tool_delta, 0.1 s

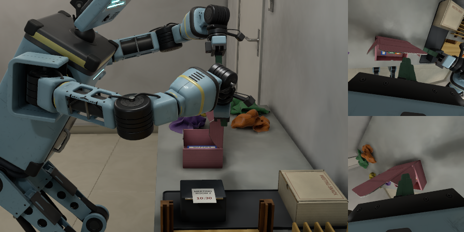R 160 482 1468, 11 82 56, -15 57 -81, 0. L 156 360 1635, 3 93 -38, -2 -38 -93, 0. Base. Camera 662, 0 30 95, 100 0 0

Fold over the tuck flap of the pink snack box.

R502501504501499501500 L510509511499497499501 B500500500
